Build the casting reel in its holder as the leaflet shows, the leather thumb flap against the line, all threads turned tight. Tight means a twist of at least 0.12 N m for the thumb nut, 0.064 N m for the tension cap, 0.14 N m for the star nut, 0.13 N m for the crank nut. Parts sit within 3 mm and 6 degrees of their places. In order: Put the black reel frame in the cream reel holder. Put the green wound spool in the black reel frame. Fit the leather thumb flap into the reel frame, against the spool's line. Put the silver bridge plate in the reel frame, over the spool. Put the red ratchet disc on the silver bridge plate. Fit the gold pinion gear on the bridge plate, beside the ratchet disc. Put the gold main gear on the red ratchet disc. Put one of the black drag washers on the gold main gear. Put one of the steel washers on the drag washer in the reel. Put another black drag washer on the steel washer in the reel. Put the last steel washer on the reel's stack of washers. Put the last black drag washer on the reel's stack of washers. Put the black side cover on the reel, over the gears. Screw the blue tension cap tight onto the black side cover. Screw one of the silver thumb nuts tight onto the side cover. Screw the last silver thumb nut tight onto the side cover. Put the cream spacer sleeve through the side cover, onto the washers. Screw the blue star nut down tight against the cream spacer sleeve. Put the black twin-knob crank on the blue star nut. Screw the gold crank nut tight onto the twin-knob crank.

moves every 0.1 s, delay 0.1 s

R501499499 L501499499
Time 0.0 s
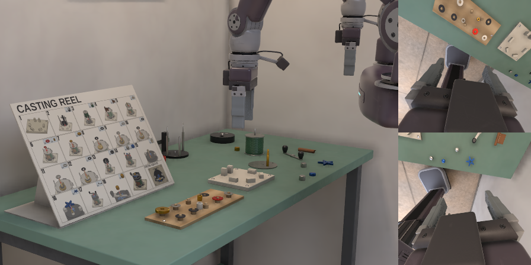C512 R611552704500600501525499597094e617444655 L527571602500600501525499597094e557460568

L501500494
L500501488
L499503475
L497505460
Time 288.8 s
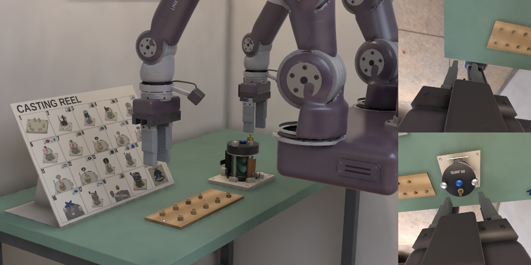C512 R541587667500600500548500588064e572478633 L481582550500600500558500581032e519468534

R545508539500479500500
R545512538500479500500
R544514538501480500500
R544517537501480500500
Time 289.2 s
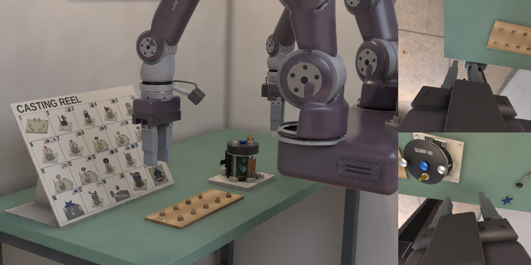C512 R559590683499600499521501598064e581480643 L481582550500600500558500581032e519468534

R544519537501479500500
R543521537501479500500
R543522537501480500500
R542524536502480500500
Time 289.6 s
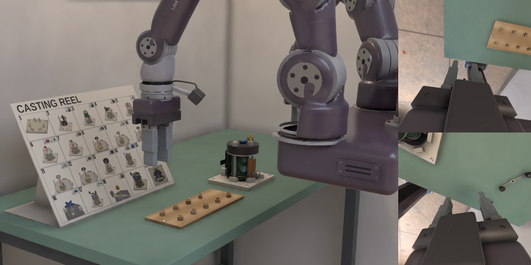C512 R577598698499600499491501600064e590488655 L481582550500600500558500581032e519468534

R540525534502481499500
R536525530502483499500
R530525525501485500500
R522523518501489500500
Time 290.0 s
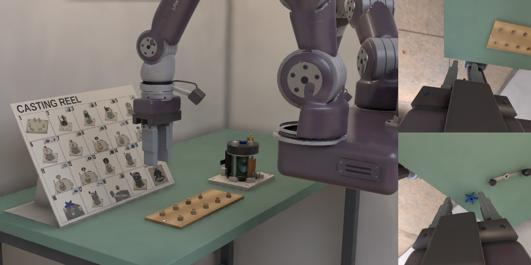C512 R593608712500600499464501593064e599501665 L481582550500600500558500581032e519468534

R515521512501493499500
R508516506501496499500
R503511501
hold
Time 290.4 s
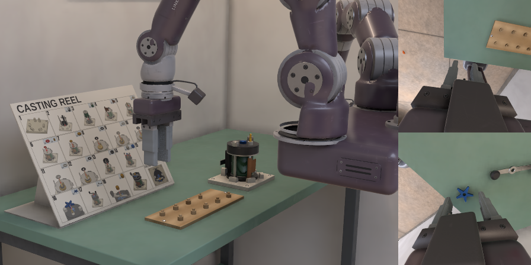C512 R600617718500600499453501589064e603511669 L481582550500600500558500581032e519468534

R500501499501500500500
hold
hold
hold
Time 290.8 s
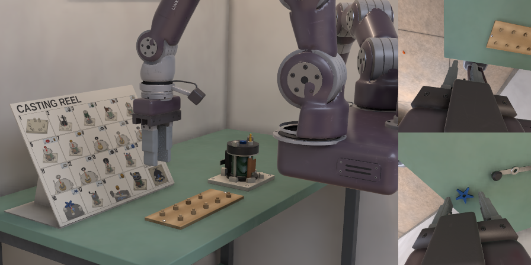C512 R600619718500600500453500588064e603512670 L481582550500600500558500581032e519468534

hold
hold
hold
hold
R500498498
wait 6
R502503499500501500500
R503508499
